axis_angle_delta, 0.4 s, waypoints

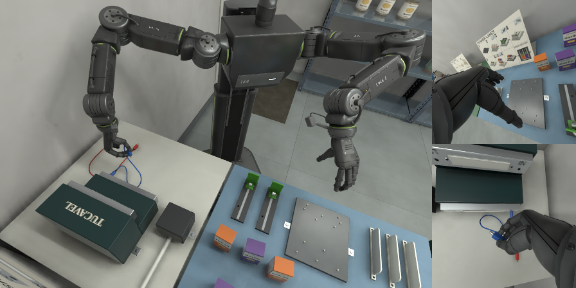R 267 -534 150, -2 62 -79, 22 -77 -61, 7, tips 13 31 103, 19 51 105, 4 50 104, -9 36 47, -18 35 43. L 567 41 283, 0 0 -100, -100 0 0, 81, tips 13 10 103, 18 -89 104, 3 -90 105, -11 -90 102, -24 -88 86. Base. Camera 821 -383 800, -62 20 -76, 24 97 6

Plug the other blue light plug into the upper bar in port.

right position: 1.3 -6.9 -0.7; rotation: 0.31 0.01 -0.95 36.5; gripper: 0.0; thumb: 0.3 2.3 -1.1; index: -0.2 -1.1 -0.4; middle: 0.1 -1.2 -0.6; ring: 0.0 0.0 0.0; little: 0.1 -0.1 0.1
left position: 0.0 0.0 0.0
base: 0.0 0.0 0.0
